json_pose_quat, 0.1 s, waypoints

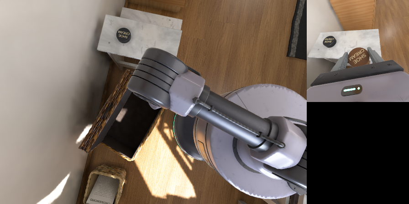R 96 -460 566, -38 -64 -66, -86 51 1, 71. Camera 244 -240 1441, -3 -6 -100, -84 54 -1
{"arm": {"position": [0.096, -0.460, 0.566], "rotation": [0.357, 0.454, -0.791, 0.201], "gripper": 0.071}}

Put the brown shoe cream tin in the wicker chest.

{"arm": {"position": [0.133, -0.421, 0.564], "rotation": [0.342, 0.478, -0.783, 0.203], "gripper": 0.061}}
